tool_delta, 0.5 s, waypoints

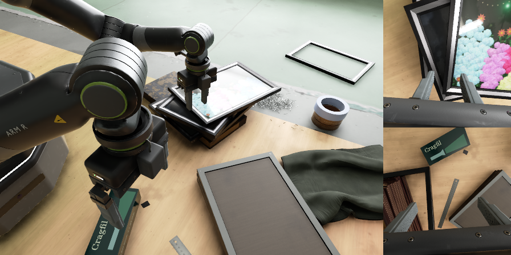R -83 355 218, 0 100 0, 48 0 88, 110. L 14 504 621, -1 100 0, 83 1 56, 46. Camera 647, 0 70 71, 100 0 0

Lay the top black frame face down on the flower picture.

R500500500500500500500 L497503535499500500500
